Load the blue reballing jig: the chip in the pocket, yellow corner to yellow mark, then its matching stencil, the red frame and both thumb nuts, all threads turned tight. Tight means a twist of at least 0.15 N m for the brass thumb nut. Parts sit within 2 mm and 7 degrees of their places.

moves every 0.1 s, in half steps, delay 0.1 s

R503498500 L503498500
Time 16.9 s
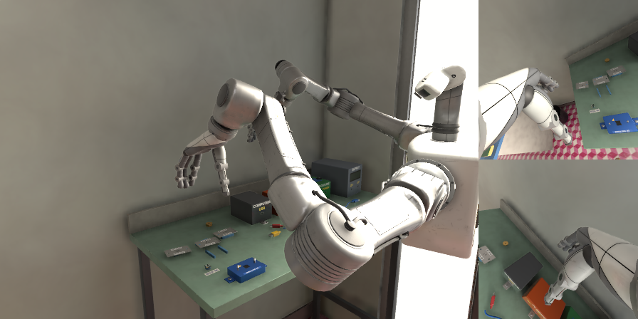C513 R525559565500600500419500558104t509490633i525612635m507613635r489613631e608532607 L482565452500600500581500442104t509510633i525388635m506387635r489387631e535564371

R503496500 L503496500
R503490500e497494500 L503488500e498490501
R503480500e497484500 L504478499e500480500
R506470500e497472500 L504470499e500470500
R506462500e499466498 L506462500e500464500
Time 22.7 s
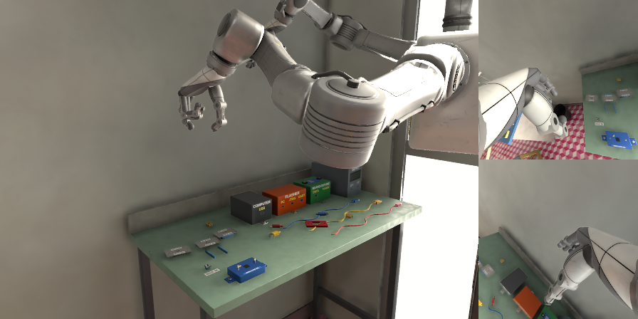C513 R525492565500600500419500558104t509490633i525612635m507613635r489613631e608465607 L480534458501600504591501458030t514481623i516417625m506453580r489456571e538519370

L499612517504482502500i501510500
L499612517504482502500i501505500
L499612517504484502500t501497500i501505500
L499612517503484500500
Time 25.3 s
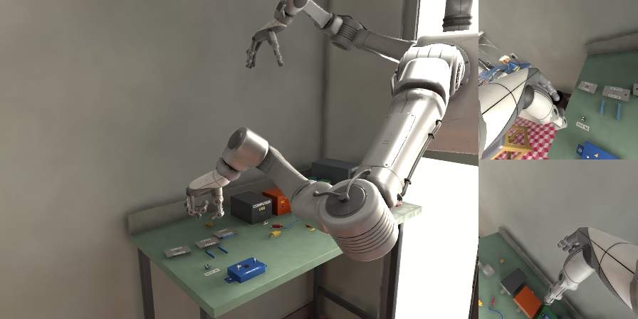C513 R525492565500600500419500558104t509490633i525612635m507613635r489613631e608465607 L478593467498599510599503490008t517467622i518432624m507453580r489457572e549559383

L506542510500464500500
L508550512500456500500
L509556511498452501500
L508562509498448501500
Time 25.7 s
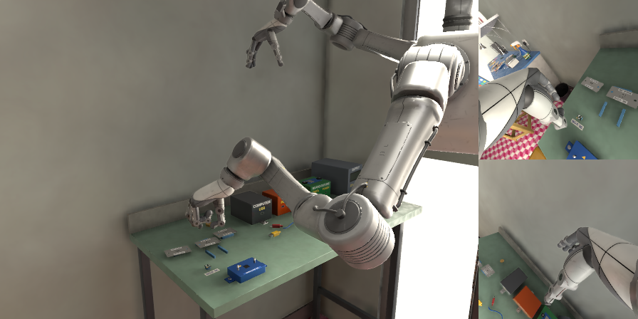C513 R525492565500600500419500558104t509490633i525612635m507613635r489613631e608465607 L478601468496599509599503514008t517467622i518432624m507453580r489457572e552569392

L506560508498450501500e514546572
L505556506500452500500e510536568
L505548503500460500500
L504538502498468501500
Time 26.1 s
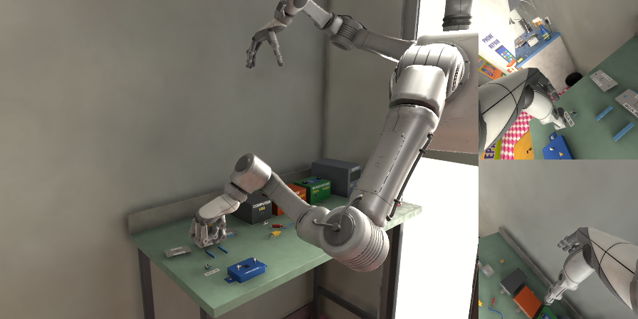C513 R525492565500600500419500558104t509490633i525612635m507613635r489613631e608465607 L479614469493599507588503548008t517467622i518432624m507453580r489457572e556579406

L503526500498478501500
L503516500500484500500
hold
hold
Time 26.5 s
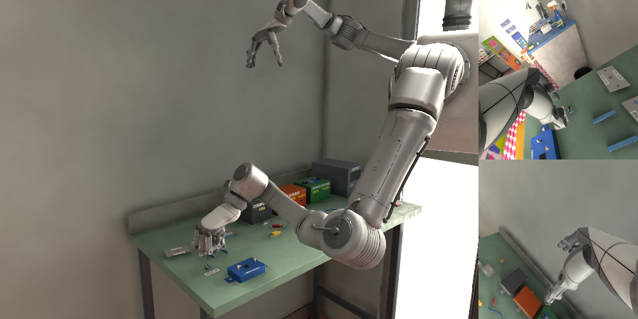C513 R525492565500600500419500558104t509490633i525612635m507613635r489613631e608465607 L479620470491599506578503563008t517467622i518432624m507453580r489457572e558583413

hold
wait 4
L500510503
L498522504
L497532505498500501500
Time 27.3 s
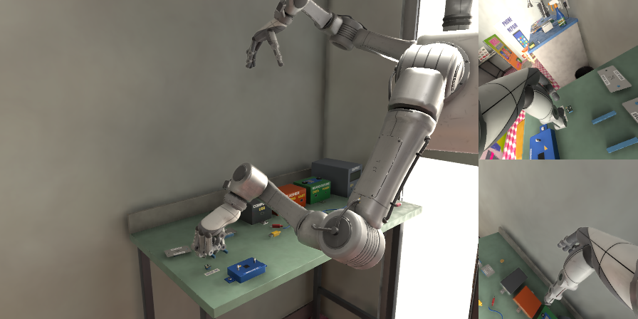C513 R525492565500600500419500558104t509490633i525612635m507613635r489613631e608465607 L479621470491599505577503564008t517467622i518432624m507453580r489457572e558583414

L497536505
L498534504
L501524502e495500504
L503512500
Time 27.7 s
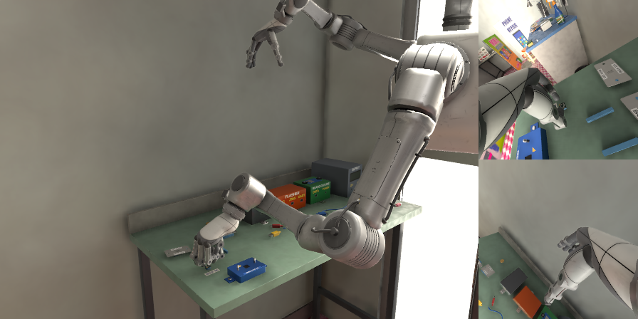C513 R525492565500600500419500558104t509490633i525612635m507613635r489613631e608465607 L478629471491599505577504564008t517467622i518432624m507453580r489457572e559584416

hold
hold
hold
Lt501497500i501504500
Lt501495500i501505500
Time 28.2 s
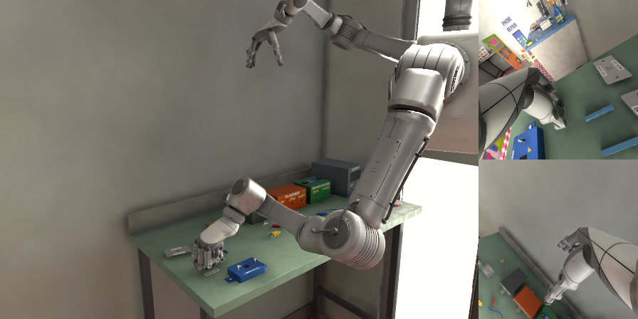C513 R525492565500600500419500558104t509490633i525612635m507613635r489613631e608465607 L478631471491599505577504564008t517467622i518432624m507453580r489457572e558584415

Lt501495500i501505500
Lt501495500i500505500
Lt500499499i500502499
Lt500497499i500504498m500500498r500500498
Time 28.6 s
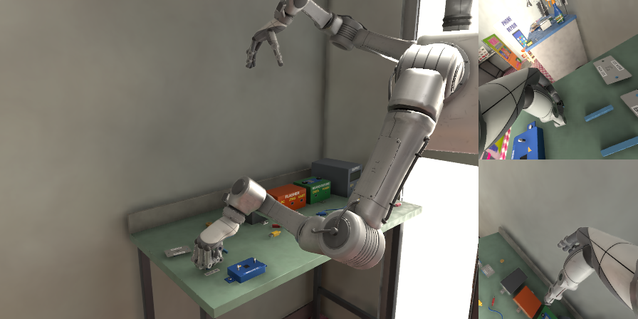C513 R525492565500600500419500558104t509490633i525612635m507613635r489613631e608465607 L478630471491599505577504564001t518462623i519436625m507453580r489457572e558584415

L503496500t500496498i501504497m500500496r500500497
L503494500t500496499r500500497
L503490500i500503499m500500497r500500497
L503484500t500497499m500500497r500500497
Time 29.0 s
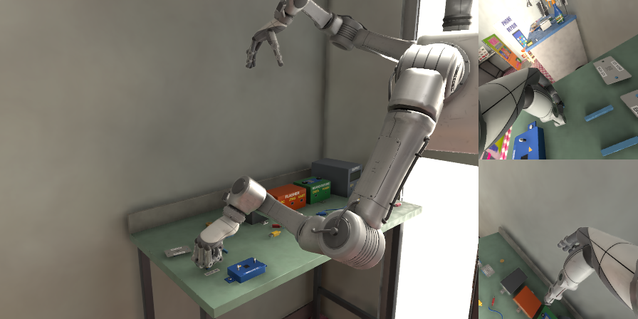C513 R525492565500600500419500558104t509490633i525612635m507613635r489613631e608465607 L478630471491599505577504564000t518461622i519438623m507453577r489457568e558584415

L503478500t500497499m500500497r500500497
L503476500t500497499m500500497r500500497
L501478502t500497499m500500497r500499498
L503482500
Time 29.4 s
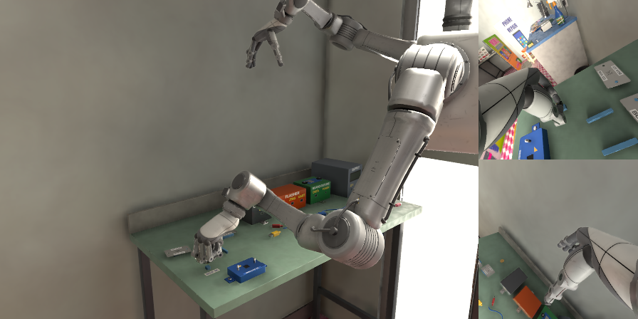C513 R525492565500600500419500558104t509490633i525612635m507613635r489613631e608465607 L478626471491599505577504564000t518461622i519438623m507453573r489457565e558584415

L503486500
Lt500497499m500499499r500499499
hold
hold
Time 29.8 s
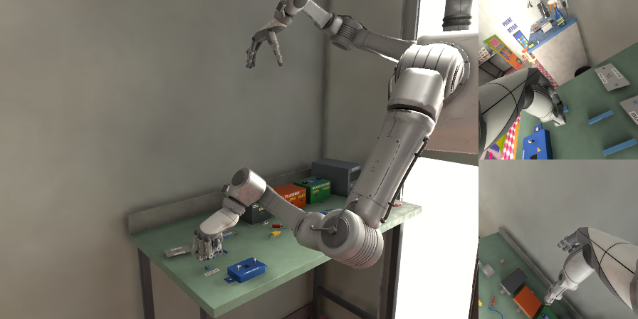C513 R525492565500600500419500558104t509490633i525612635m507613635r489613631e608465607 L478624471491599505577504564000t518461622i519438623m507452571r489455563e557584415

L503488500
L503478500500504500500
L504472499500518500500
L506470498500532500500
L515470496500546500500e496470433
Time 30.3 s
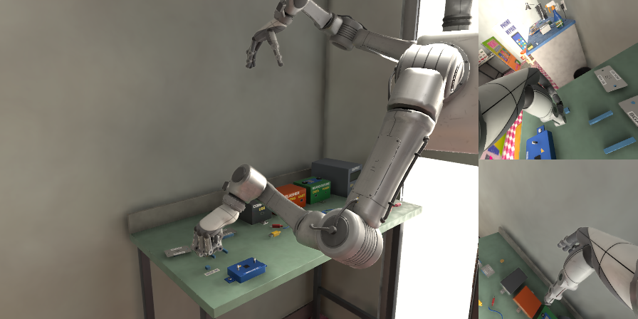C513 R525492565500600500419500558104t509490633i525612635m507613635r489613631e608465607 L478621471491599505580504560000t518461622i519438623m507452571r489455563e557583413

L525470492501556502500e498462418
L535478492501560502500e508458410
L540488492503560500500
L543494492502560499500
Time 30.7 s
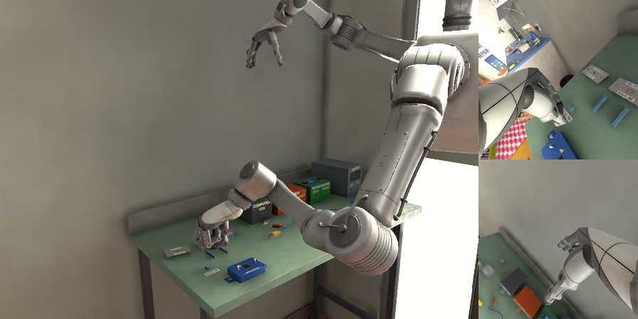C513 R525492565500600500419500558104t509490633i525612635m507613635r489613631e608465607 L482616470493599508596505527000t518461622i519438623m507452571r489455563e557576397

L543498489502562499500
L543500489503562500500e505436422
L543502489503560500500e497430429
L542504491502560499500
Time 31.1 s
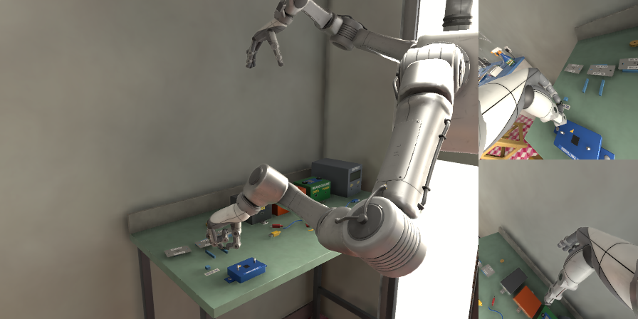C513 R525492565500600500419500558104t509490633i525612635m507613635r489613631e608465607 L491615468497599510599504484000t518461622i519438623m507452571r489455563e560565380

L542508491502560499500
L540510492503560500500
L538514492503560500500
L530518493502554499500
